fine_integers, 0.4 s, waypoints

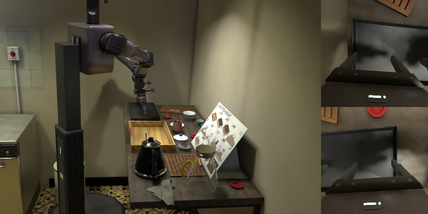R 496 64 902, 19 -11 -98, -49 -87 0, 100. L 598 243 900, 18 -11 -98, -49 -87 0, 100. Base. Camera -798 -1666 1640, 61 73 -31, 78 -63 6
49571,6357,90190,29694,-7775,3196,9964,59806,24302,89981,29666,-7850,3152,9995,0,0,0

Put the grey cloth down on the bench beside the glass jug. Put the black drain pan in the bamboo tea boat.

49476,6274,87138,29690,-7790,3193,9964,59819,24376,87036,29678,-7848,3159,9995,20,14,1
